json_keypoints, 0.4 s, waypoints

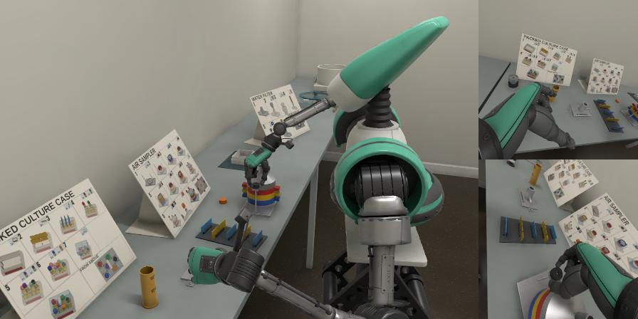R 379 -383 132, 0 -1 -100, 81 59 -1, 17, tips 15 24 124, 15 68 125, 6 44 74, -10 40 66, -21 39 59. L 378 284 242, 0 -82 -57, -100 1 -1, 68, tips 15 9 124, 15 -103 125, 6 -44 74, -10 -40 66, -21 -39 60. Base. Camera 154 1136 828, 17 -92 -36, -98 -18 -1
{"right": {"points": [378.5, -381.8, 251.8, 363.6, -394.2, 131.9, 393.8, -372.1, 131.7], "thumb": [15.3, 23.6, 123.9], "index": [15.5, 68.4, 125.3], "middle": [6.2, 43.7, 73.8], "ring": [-9.8, 40.2, 65.9], "little": [-21.0, 39.0, 59.5]}, "left": {"points": [378.0, 382.9, 309.9, 333.6, 284.6, 241.4, 421.5, 283.8, 242.0], "thumb": [15.0, 9.5, 123.8], "index": [14.6, -103.0, 124.5], "middle": [6.2, -43.7, 73.9], "ring": [-10.1, -40.0, 65.9], "little": [-21.2, -38.9, 59.6]}, "base": [0.0, 0.0, 0.000]}

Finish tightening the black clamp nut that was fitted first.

{"right": {"points": [379.7, -382.3, 251.6, 365.9, -391.7, 131.7, 393.3, -376.6, 131.4], "thumb": [15.4, 28.4, 124.4], "index": [15.0, 65.5, 125.4], "middle": [6.4, 43.5, 73.7], "ring": [-10.0, 39.5, 65.2], "little": [-20.9, 38.7, 59.1]}, "left": {"points": [378.0, 383.0, 309.9, 333.8, 284.7, 241.4, 421.3, 283.8, 241.9], "thumb": [14.9, 9.6, 124.1], "index": [14.6, -103.0, 124.6], "middle": [6.2, -43.5, 73.5], "ring": [-10.2, -40.1, 65.7], "little": [-21.5, -38.7, 59.7]}}
